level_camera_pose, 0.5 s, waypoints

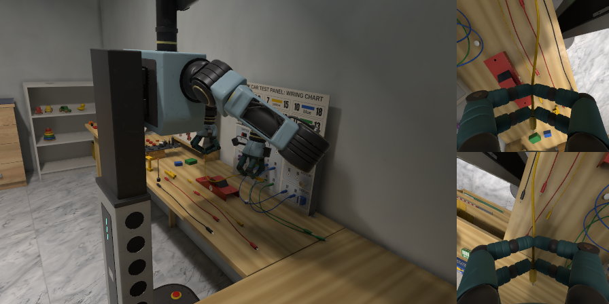R 86 401 928, -17 97 -18, 49 24 84, 0, tips 19 -6 110, 19 8 110, -19 10 108, -19 -10 108. L -78 403 1171, -6 100 -2, -98 -7 -18, 0, tips 19 6 110, 19 -8 110, -19 -9 109, -19 9 109. Base. Camera 593, 2 31 95, 100 -5 0
R521600482483597482549524584000t500500500i500500500m500500500r500500500 L480601543494600498402493482000t500500500i500500500m500500500r500500500 B500500500

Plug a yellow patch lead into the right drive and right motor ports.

R545595480497600497493503600000t500503498i500496497m500499499r500501499 L515595534500600499412500548000t500498498i500505497m500502499r500498499
